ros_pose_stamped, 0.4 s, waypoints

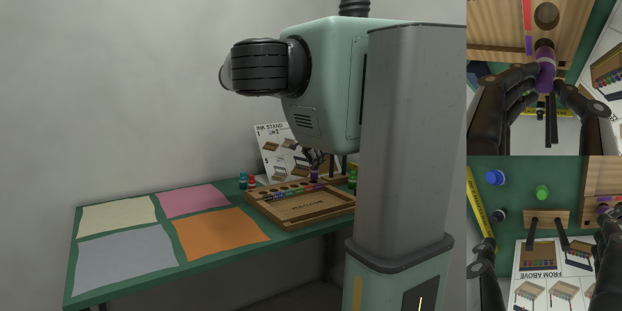R 428 -408 221, 0 0 -100, -1 100 0, 126, tips 0 -75 145, 23 74 147, 0 74 147, -23 74 147. L 446 -247 132, 0 -34 -94, 100 -1 1, 20, tips 0 19 145, 23 -14 146, 0 -18 147, -23 -14 146. Base. Camera -478 554 490, 88 -41 -26, -43 -90 -3
right_pose: {position: {x: 0.4277, y: -0.4084, z: 0.2207}, orientation: {x: 0.006, y: -1.000, z: -0.001, w: 0.001}}
right_gripper: {position: 0.1261}
right_thumb: {thumb_x: 0.0000, thumb_y: -0.0754, thumb_z: 0.1451}
right_index: {index_x: 0.0230, index_y: 0.0737, index_z: 0.1467}
right_middle: {middle_x: 0.0000, middle_y: 0.0737, middle_z: 0.1467}
right_ring: {ring_x: -0.0230, ring_y: 0.0737, ring_z: 0.1467}
left_pose: {position: {x: 0.4464, y: -0.2471, z: 0.1318}, orientation: {x: 0.702, y: 0.691, z: -0.121, w: 0.124}}
left_gripper: {position: 0.0196}
left_thumb: {thumb_x: 0.0000, thumb_y: 0.0192, thumb_z: 0.1450}
left_index: {index_x: 0.0230, index_y: -0.0142, index_z: 0.1461}
left_middle: {middle_x: 0.0000, middle_y: -0.0181, middle_z: 0.1471}
left_ring: {ring_x: -0.0230, ring_y: -0.0139, ring_z: 0.1461}
base: {forward: 0.0000, left: 0.0000, turn_left: 0.000}

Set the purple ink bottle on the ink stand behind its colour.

right_pose: {position: {x: 0.4276, y: -0.4082, z: 0.2208}, orientation: {x: 0.006, y: -1.000, z: -0.001, w: 0.001}}
right_thumb: {thumb_x: 0.0000, thumb_y: -0.0753, thumb_z: 0.1451}
right_index: {index_x: 0.0230, index_y: 0.0736, index_z: 0.1468}
right_middle: {middle_x: 0.0000, middle_y: 0.0736, middle_z: 0.1468}
right_ring: {ring_x: -0.0230, ring_y: 0.0736, ring_z: 0.1468}
left_pose: {position: {x: 0.4441, y: -0.2420, z: 0.1238}, orientation: {x: 0.701, y: 0.691, z: -0.121, w: 0.124}}
left_gripper: {position: 0.0047}
left_thumb: {thumb_x: 0.0000, thumb_y: 0.0145, thumb_z: 0.1440}
left_index: {index_x: 0.0230, index_y: -0.0133, index_z: 0.1461}
left_middle: {middle_x: 0.0000, middle_y: -0.0130, middle_z: 0.1458}
left_ring: {ring_x: -0.0230, ring_y: -0.0136, ring_z: 0.1461}
base: {forward: -0.0001, left: 0.0001, turn_left: 0.000}
